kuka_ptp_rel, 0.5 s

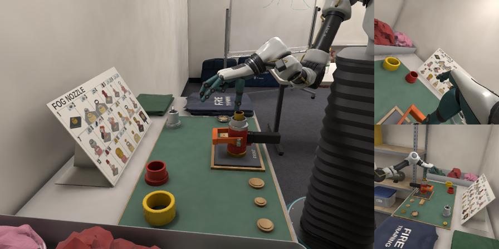R joints 22 8 89 -33 -68 45, 569 -387 218, 25 -25 -93, 66 -66 36, 96, tips 15 -12 123, 24 106 124, 6 106 125, -10 40 66, -22 39 60. Torso joints 447. Base. Camera 1227 -14 490, -72 -55 -42, -60 80 -2

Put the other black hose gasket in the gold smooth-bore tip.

PTP_REL {A1 0.74, A2 0.45, A3 -1.69, A4 0.28, A5 0.88, A6 0.45}
